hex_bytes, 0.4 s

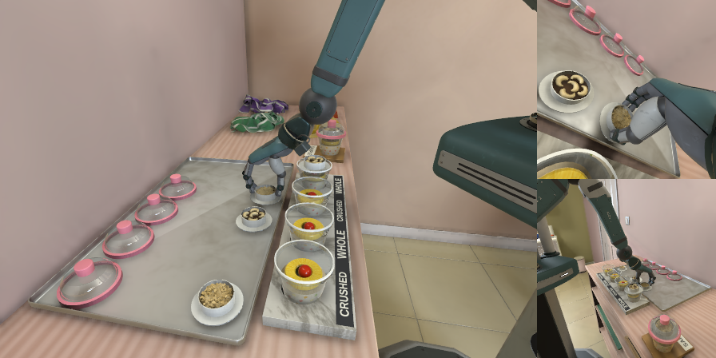R -15 343 605, 0 100 0, -94 0 34, 49, tips 15 14 124, 21 78 125, 4 79 126. Base. Camera 375, -1 46 89, 100 2 0

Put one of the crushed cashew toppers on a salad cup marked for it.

802808763800800800A847FE8567FA8017B17FF8077C27F0800800800
